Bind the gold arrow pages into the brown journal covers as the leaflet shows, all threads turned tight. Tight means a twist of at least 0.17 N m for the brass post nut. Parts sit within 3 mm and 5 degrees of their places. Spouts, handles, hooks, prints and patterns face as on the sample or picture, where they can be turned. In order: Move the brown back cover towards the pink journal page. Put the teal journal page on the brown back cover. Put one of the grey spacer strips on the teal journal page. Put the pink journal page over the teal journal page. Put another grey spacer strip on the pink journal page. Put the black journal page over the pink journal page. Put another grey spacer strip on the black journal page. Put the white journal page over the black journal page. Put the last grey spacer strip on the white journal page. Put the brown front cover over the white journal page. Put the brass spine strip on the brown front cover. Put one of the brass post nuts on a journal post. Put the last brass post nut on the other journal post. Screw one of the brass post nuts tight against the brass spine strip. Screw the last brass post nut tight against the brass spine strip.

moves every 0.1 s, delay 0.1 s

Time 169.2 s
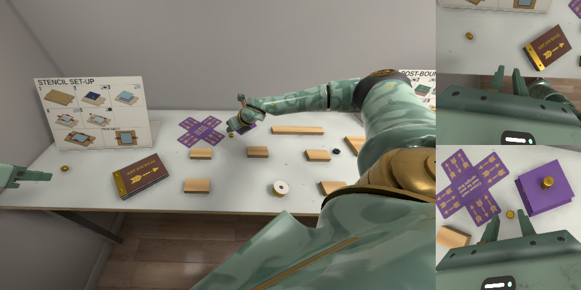C548 R521620388473582551588500547040e593545329 L384595308509588547598500481019e377556211 E466547

hold
hold
hold
R498506502
R496512505
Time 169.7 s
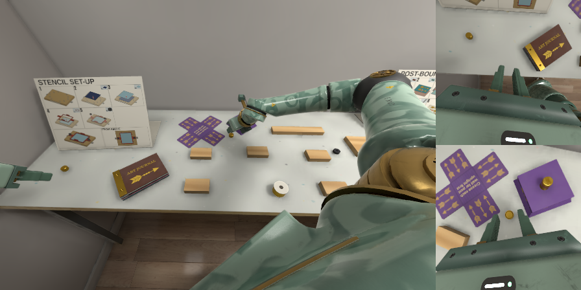C548 R521621388473582551588500547040e592545330 L384595308509588547598500481019e377556211 E466547

R496516506
R497517505500501501500
R498516502
R499512500
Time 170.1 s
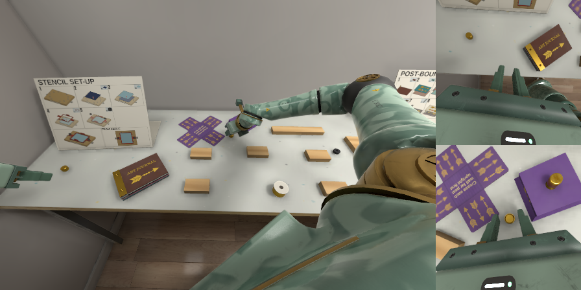C548 R519629390473582551589500546040e589548332 L384595308509588547598500481019e377556211 E466547

R500507500
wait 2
R500499499
hold
R500501500
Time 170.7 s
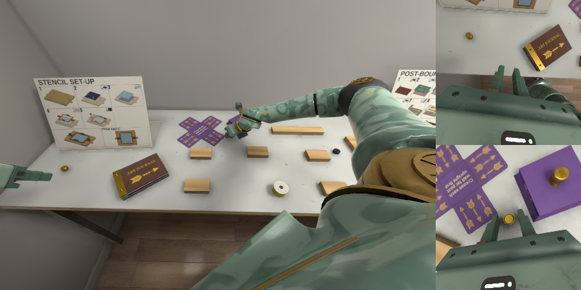C548 R519631390473582551589500546040e588549332 L384595308509588547598500481019e377556211 E466547

R501504500
R500505500
R500505499
R500506499
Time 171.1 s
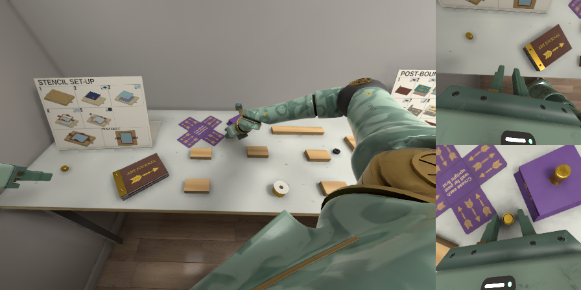C548 R519632391473582551589500546039e588550332 L384595308509588547598500481019e377556211 E466547

R500500500
hold
hold
hold
